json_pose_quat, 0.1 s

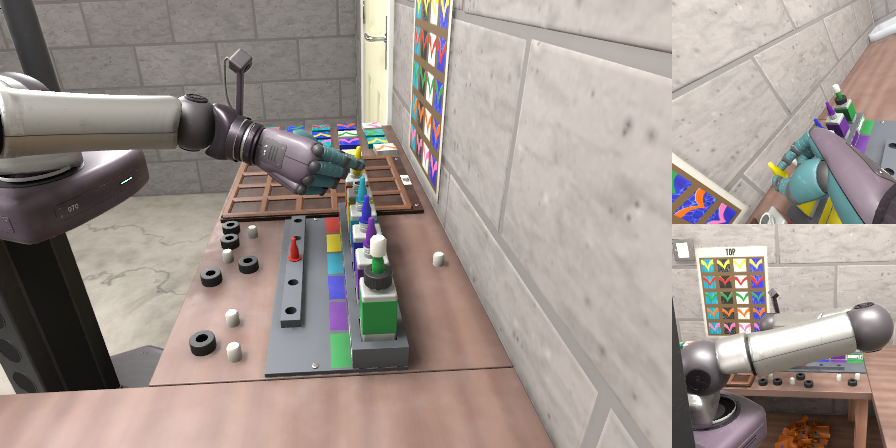R 596 89 134, 64 67 -37, 72 -69 0, 1, tips 16 35 124, 16 57 125, 7 45 65, -10 43 57, -21 42 52. Base. Camera 797 -510 370, -32 82 -47, 94 34 -4
{"arm": {"position": [0.596, 0.089, 0.134], "rotation": [0.221, -0.761, -0.327, -0.516], "gripper": 0.001, "thumb": [0.016, 0.035, 0.124], "index": [0.016, 0.057, 0.125], "middle": [0.007, 0.045, 0.065], "ring": [-0.010, 0.043, 0.057], "little": [-0.021, 0.042, 0.052]}, "base": [0.000, 0.000, 0.000]}

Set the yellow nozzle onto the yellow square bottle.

{"arm": {"position": [0.599, 0.088, 0.131], "rotation": [0.205, -0.754, -0.273, -0.561], "gripper": 0.000, "thumb": [0.017, 0.049, 0.120], "index": [0.018, 0.044, 0.121], "middle": [0.007, 0.045, 0.063], "ring": [-0.011, 0.043, 0.056], "little": [-0.021, 0.041, 0.052]}}
